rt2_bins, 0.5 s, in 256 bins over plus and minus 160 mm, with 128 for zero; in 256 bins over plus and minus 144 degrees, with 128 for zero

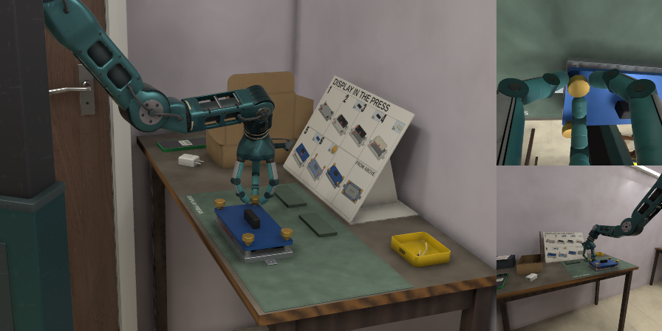R 427 -334 62, -15 -4 -99, -96 -24 15, 27, tips 0 -23 153, 18 11 153, -19 11 152. Base. Camera -1162 -755 731, 91 25 -34, 27 -96 2

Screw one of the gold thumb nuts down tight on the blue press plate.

0 129 128 128 128 128 183 196 128 127 127 128 129 127 128 128 128 128 128 128
